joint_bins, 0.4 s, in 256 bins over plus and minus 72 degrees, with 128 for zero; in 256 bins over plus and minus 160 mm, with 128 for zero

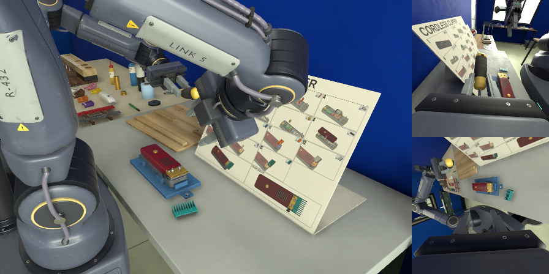R joints 14 -3 -14 114 27 85 -34, 303 -224 233, 0 79 -62, 0 -62 -79, 46. L joints 46 39 47 101 28 58 69, 460 98 183, 1 -95 -32, -100 -1 0, 27. Torso joints 532. Base. Camera 17 -665 469, 50 74 -44, 82 -57 -3

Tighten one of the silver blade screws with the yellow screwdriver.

124 146 133 134 154 119 116 106 129 127 140 157 144 101 115 39 129 128 128 128
